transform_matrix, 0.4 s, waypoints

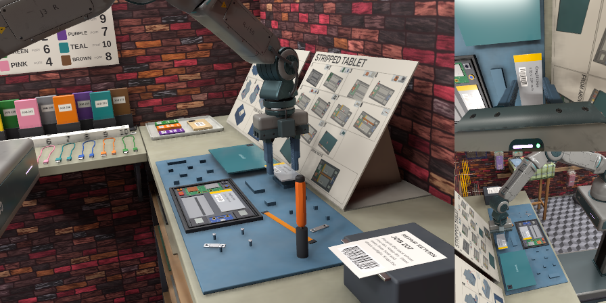R 686 161 43, 0 0 -100, 100 6 0, 47. Base. Camera 406 -747 359, 17 95 -28, 98 -19 -8
matrix: -0.059 0.998 0.003 0.686 0.998 0.059 0.000 0.161 0.000 0.003 -1.000 0.043; gripper: 0.047
base: 0.000 0.000 0.000

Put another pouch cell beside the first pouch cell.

matrix: -0.058 0.998 -0.024 0.535 0.998 0.058 -0.002 0.108 -0.001 -0.024 -1.000 0.059; gripper: 0.044
